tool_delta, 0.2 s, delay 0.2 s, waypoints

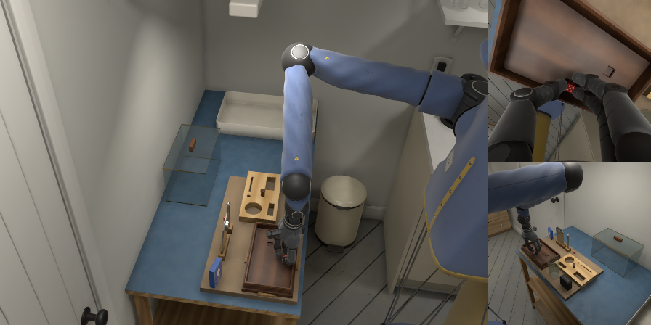R 161 1392 1109, -8 100 6, -26 -8 96, 8, tips 0 -16 176, 15 14 177, -15 16 178. Base. Camera 1463, 1 66 75, 100 -2 0

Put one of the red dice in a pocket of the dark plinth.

R501500500500500500492t500503499i500500500m500497499 B500500500
